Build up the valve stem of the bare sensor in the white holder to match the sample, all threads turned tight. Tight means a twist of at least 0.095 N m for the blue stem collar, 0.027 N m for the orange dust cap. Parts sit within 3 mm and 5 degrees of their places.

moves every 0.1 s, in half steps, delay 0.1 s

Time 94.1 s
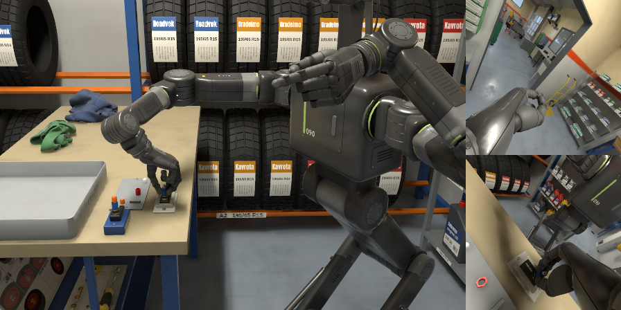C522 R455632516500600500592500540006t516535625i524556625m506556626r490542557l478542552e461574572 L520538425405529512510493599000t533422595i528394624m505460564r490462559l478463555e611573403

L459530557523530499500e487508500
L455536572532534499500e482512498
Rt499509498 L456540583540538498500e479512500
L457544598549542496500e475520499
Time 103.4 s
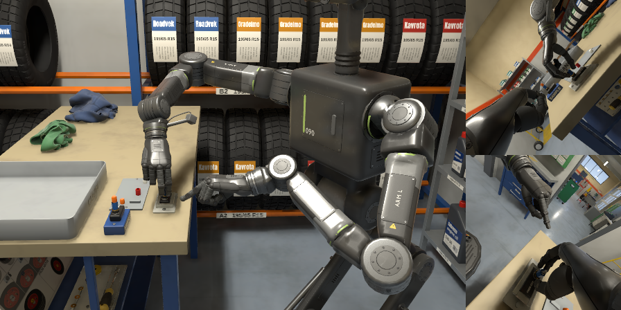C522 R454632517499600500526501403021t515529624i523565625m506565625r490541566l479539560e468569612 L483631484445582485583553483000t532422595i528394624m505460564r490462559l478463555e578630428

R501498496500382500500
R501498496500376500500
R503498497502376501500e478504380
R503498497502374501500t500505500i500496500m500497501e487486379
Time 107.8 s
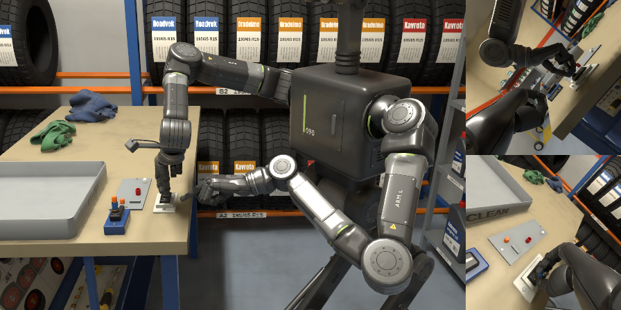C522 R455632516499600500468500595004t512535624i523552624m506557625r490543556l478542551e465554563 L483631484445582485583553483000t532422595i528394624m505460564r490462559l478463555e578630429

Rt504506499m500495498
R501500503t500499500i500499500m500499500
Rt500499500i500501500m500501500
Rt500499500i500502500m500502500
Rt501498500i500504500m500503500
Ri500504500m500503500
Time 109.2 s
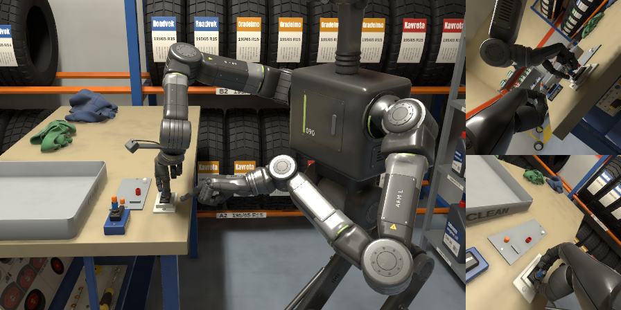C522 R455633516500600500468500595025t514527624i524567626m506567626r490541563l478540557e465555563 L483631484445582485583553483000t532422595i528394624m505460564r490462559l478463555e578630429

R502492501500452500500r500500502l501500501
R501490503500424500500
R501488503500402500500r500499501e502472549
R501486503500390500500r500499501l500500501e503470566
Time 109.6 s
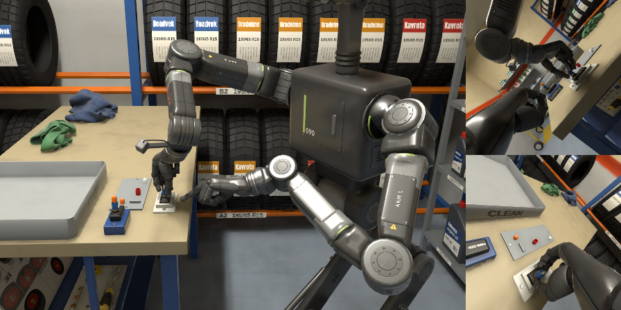C522 R455632516500600500440500580025t515527624i524567626m506567625r490541565l479539559e465552567 L483631484445582485583553483000t532422595i528394624m505460564r490462559l478463555e578630429

R502486501500386500500e504474583
R502486501500386500500e505484598
R502488501500384500500e506506617
R501486503500386500500e508530628
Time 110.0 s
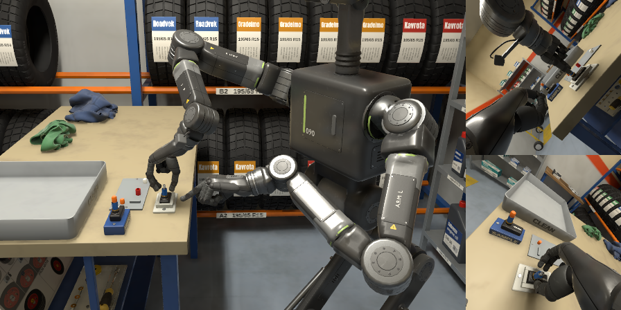C522 R455629516500600500401500514025t515527624i524567625m506567625r490540566l478539560e465547583 L483631484445582485583553483000t532422595i528394624m505460564r490462559l478463555e578630429

R501486503499388502500e516532624
R499488502497396501500e523522601
R502490501498402499500
R500490500498416499500
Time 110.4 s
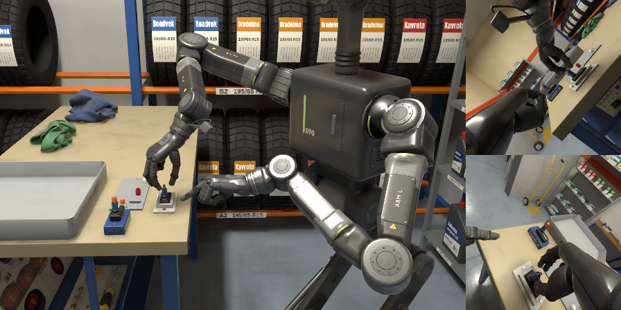C522 R455627517500600501420500440025t515527624i524567625m506567625r490540566l478539560e468552605 L483631484445582485583553483000t532422595i528394624m505460564r490462559l478463555e578630429

R500490500500428500500
R498490499500434500500
R499490497500434500500e500526515
R499490497498434499500e493550510
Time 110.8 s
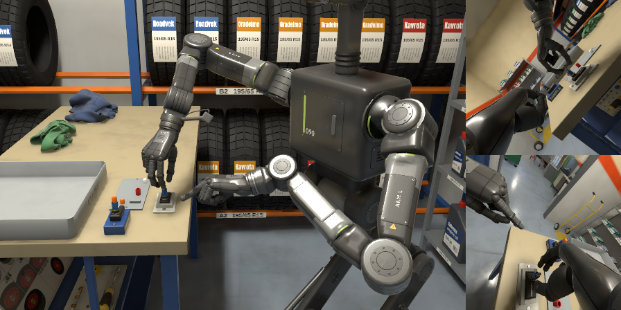C522 R455626517499600501462501407025t515527624i524567626m506567625r490540566l478539560e471553613 L483631484445582485583553483000t532422595i528394624m505460564r490462559l478463555e578630429

R500492500501432498500e487564502
R500490500500426500500e485566493 Le500500500
R502490501500414500500e480562475
R503490499500404500500e475548452
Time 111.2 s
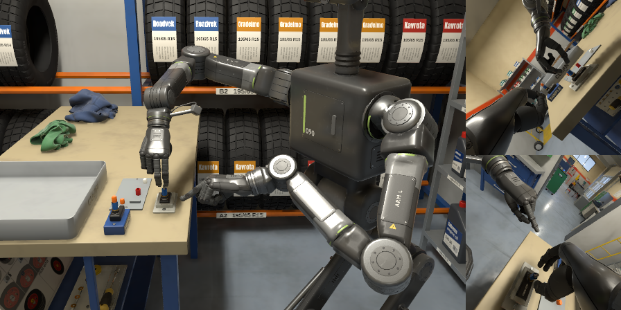C522 R454624517500600501509501400025t515527624i524567625m506567625r490540566l478539560e469564614 L483631484445582485583553483000t532422595i528394624m505460564r490462559l478463555e578630429

R503488499500394500500e471530430
R503488497500388500500e471512411
R503486499500388500500e474502402
R503488499502398501500e480498402
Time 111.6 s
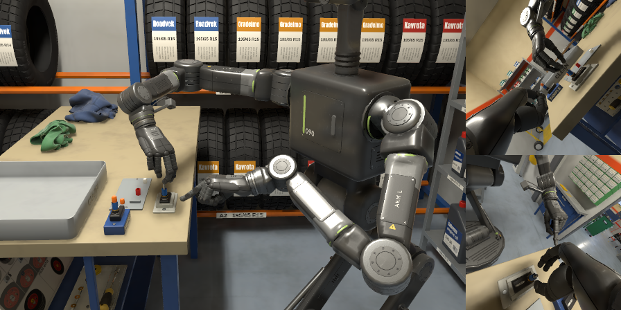C522 R454622517500600500572500431025t515527624i524567625m506567625r490540566l478539560e464571602 L483631484445582485583553483000t532422595i528394624m505460564r490462559l478463555e578630429

R503490499502420501500e490496426
R503492499502444501500e494488444
R502496501501470503500e498490472
R502496501501490503500
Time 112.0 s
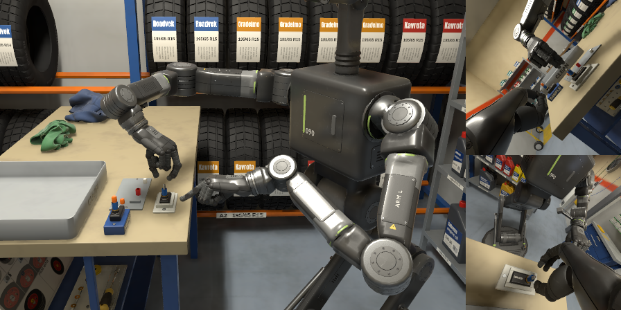C522 R455621516501600499598499481025t515527624i524567625m506567625r490540566l478539560e461570586 L483631484445582485583553483000t532422595i528394624m505460564r490462559l478463555e578630429

hold
hold
R502498501
hold
hold
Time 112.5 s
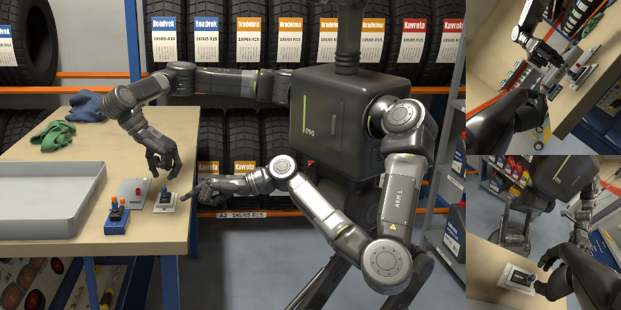C522 R455620517500600500599500486025t515527624i524567625m506567625r490540566l478539560e461570585 L483631484445582485583553483000t532422595i528394624m505460564r490462559l478463555e578630429

hold
R503498499
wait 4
Rt500496501i499506501m500496498
Rt500485502i497519502m499484486
Rt500472501i494530501m499477467
Rt500468498i494528498m500484461
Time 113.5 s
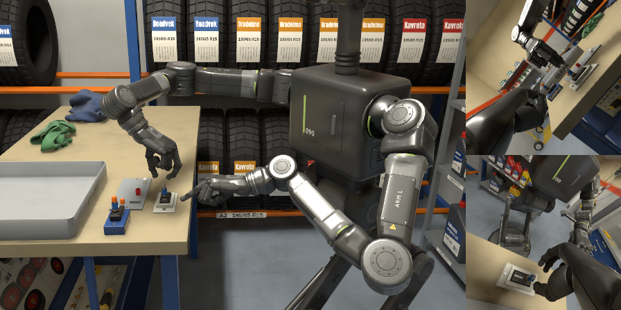C522 R455620516500600500599500486031t515521626i523575627m506560621r490540566l478539560e461570585 L483631484445582485583553483000t532422595i528394624m505460564r490462559l478463555e578630429

Rt500476496i494519495m501494470
Rm501499485
Rm500498493
Rm500500495
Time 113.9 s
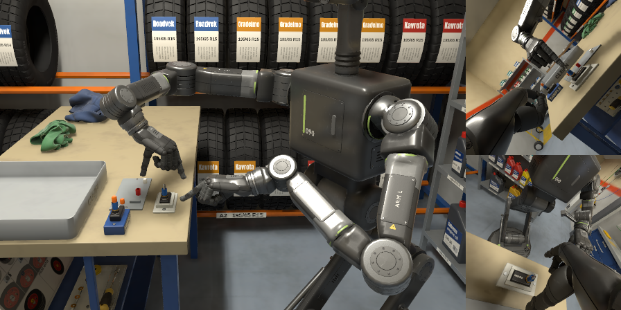C522 R455620516500600500599500486068t515489623i516602625m506543579r490540566l478539560e461570585 L483631484445582485583553483000t532422595i528394624m505460564r490462559l478463555e578630429

hold
Rt501508502i500499501 L502498501
Rt501513502i500493501 L501500511
Rt500516501i500489500 L500502527
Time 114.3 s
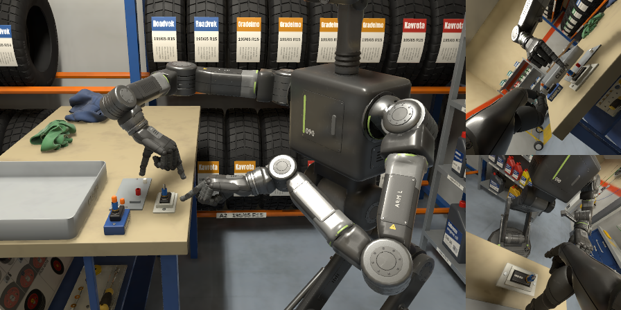C522 R455620516500600500599500486068t515489623i515601625m506543575r490540566l478539560e461570585 L483631484445582485583553483000t532422595i528394624m505460564r490462559l478463555e578630429

R502500501t500512500i500489500 L499506552
R502504501t500511500i500491500 L495508572
R502506501t500512500i500489500 L494510586e450528566
R502508501t500513500i500490500 L492510592e449524570
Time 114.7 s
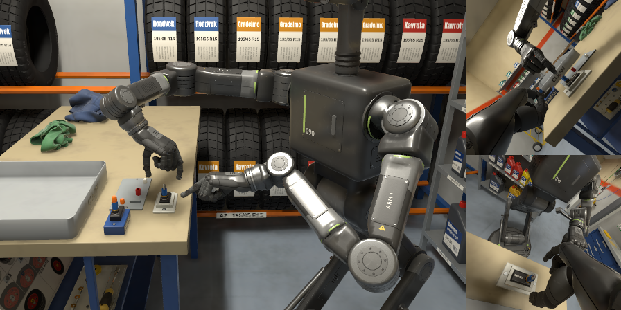C522 R455621516500600500599500486044t515507624i515588626m506543575r490540566l478539560e461570585 L482633493445582485583553483000t532422595i528394624m505460564r490462559l478463555e573634436

R504508499t500510500i500490500 L488510586e453520569
R504510499t500509500i500489500 L483512574e462516563
R504510499t500499500i500497500 L475514555
R503512499t500505499i500492499m500500498r500500498l500500498 L465516539
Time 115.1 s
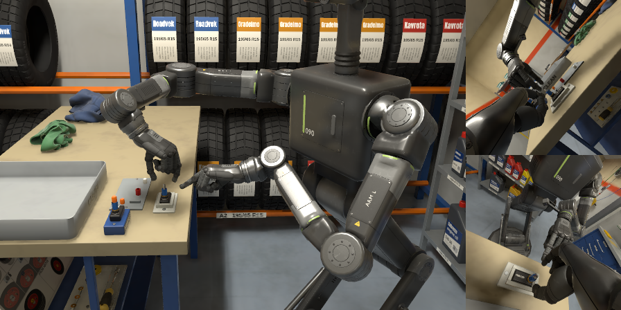C522 R455623517500600500599500486023t515521625i515574626m506543574r490540566l478539560e461571585 L479635511445582485583553483000t532422595i528394624m505460564r490462559l478463555e563638450

R503512499t500502500i500496500m500501500r501500500l500499500 L460518529
R503514499i500496499m500501500r500500501 L459518525
R504514499t500506499i500493499m500500499r500500499l501500499 L467518519
R504512499t500501500i500499500m500500501r499500500l501500500 L477518514
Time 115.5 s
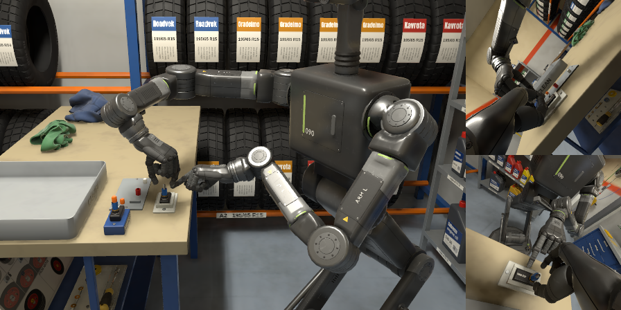C522 R455626516500600500599500486018t515523624i515569625m506544574r490540566l478539559e461572585 L471639518445582485583553483000t532422595i528394624m505460564r490462559l478463555e558639457

R504510499i500502500 L489520507
R503510499m500500501r500500501l500500501 L497520501
R503510499 L503520499e505502497
R503508499 L503518499
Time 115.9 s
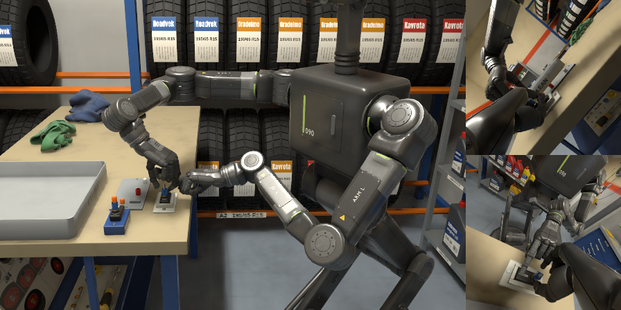C522 R455629516500600500599500486016t515525624i516568625m506544574r490540566l479539559e461574585 L468644519445582485583553483000t532422595i528394624m505460564r490462559l478463555e558640459

R503506499 L503520499i501497498
R502506501 L503522499i501498498
Re500496500 L501522498i502499498
R500502500 L499520497i503500498
